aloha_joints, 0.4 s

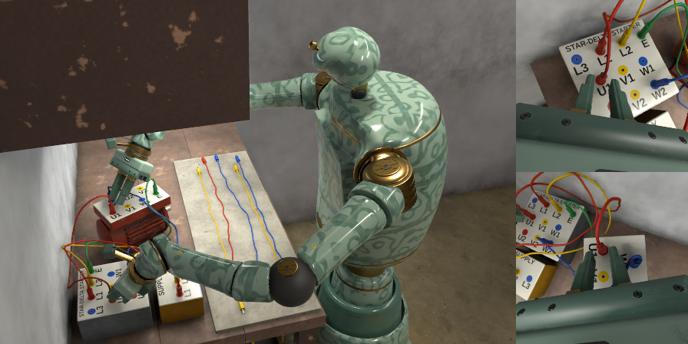R joints 88 20 -76 66 93 -64 19, 703 -54 188, 48 44 -76, 67 -74 0, 22. L joints 82 40 -82 76 86 -52 24, 692 215 114, 57 -31 -76, -47 -88 1, 22. Torso joints 297. Base. Camera 474 1096 1020, -11 -82 -56, -99 13 0
[1.434, 0.702, -1.423, 1.326, 1.494, -0.904, 0.422, 0.20, 1.538, 0.355, -1.322, 1.149, 1.618, -1.113, 0.328, 0.20, 0.297, 0.000, 0.000, 0.000]

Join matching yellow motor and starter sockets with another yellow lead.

[1.558, 0.805, -1.438, 1.505, 1.621, -1.135, 0.505, 0.20, 1.654, 0.507, -1.314, 1.360, 1.774, -1.344, 0.418, 0.20, 0.297, 0.000, 0.000, 0.000]
